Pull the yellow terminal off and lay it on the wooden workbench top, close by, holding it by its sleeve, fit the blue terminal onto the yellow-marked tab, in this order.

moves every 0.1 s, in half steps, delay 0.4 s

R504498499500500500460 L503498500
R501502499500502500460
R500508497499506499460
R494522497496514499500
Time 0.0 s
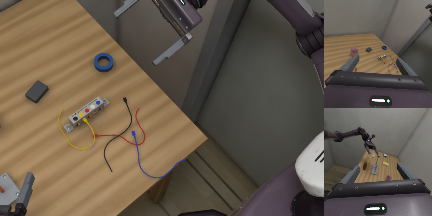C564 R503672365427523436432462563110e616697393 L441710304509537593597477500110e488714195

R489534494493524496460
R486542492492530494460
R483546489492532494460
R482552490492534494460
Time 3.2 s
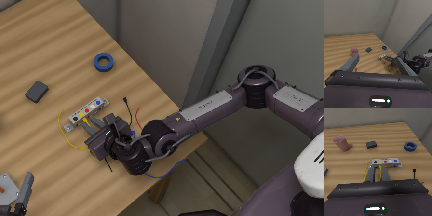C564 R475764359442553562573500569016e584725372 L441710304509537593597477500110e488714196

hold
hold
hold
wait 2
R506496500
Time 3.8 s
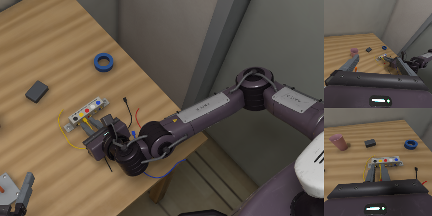C564 R475766359443554562574500568016e583725371 L441710304509537593597477500110e488714196

hold
R503498500
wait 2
R501504504
R500512511
R500518517
R497524520
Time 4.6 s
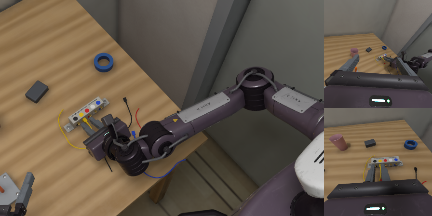C564 R475765359443554562574500568016e584725371 L441710304509537593597477500110e488714196

R496520518
R497512511
R497508506
R497506506
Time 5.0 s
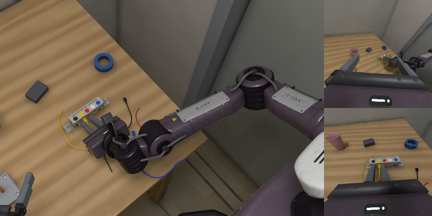C564 R474768361443554562574500567016e584725371 L441710304509537593597477500110e488714196

R497504506
hold
hold
R504498499500500500484
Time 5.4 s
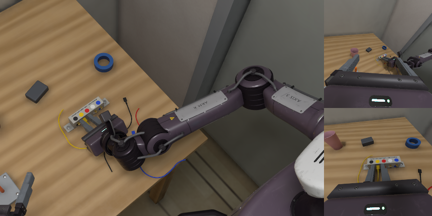C564 R473772364443554562574500568016e583724371 L441710304509537593597477500110e488714196

hold
hold
hold
R503498500
hold
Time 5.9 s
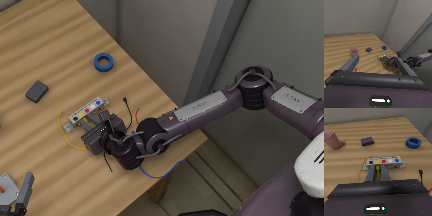C564 R472773365443554562574500567016e583724371 L441710304509537593597477500110e488714196

hold
R504498499
R504498496
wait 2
R507498490499500499500
R508498486
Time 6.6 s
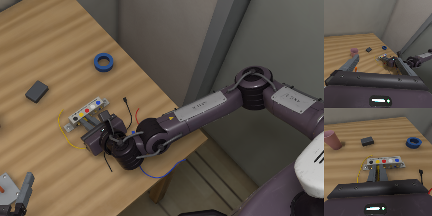C564 R472773365443554562574500568008e583724371 L441710304509537593597477500110e488714196

R510498479499498499500
R513498473
R516498470
R516498470497496497500
